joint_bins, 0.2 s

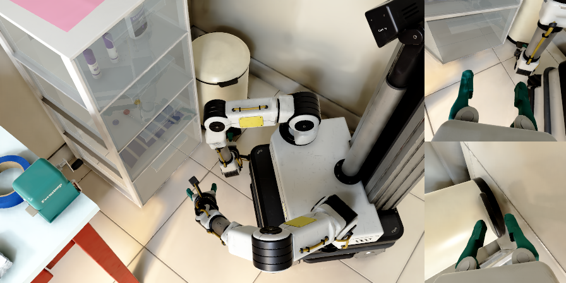R joints 9 87 6 107 84 -72 -75, 267 -352 45, -12 -90 -42, 5 42 -91, 32. L joints 34 51 50 120 -138 -19 -124, 409 -43 263, 7 -76 -64, -100 -9 0, 72. Torso joints 11. Camera 398 540 1559, -3 -51 -86, -99 12 -4

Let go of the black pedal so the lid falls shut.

130 135 122 120 131 124 126 112 128 128 128 128 128 128 128 254 128
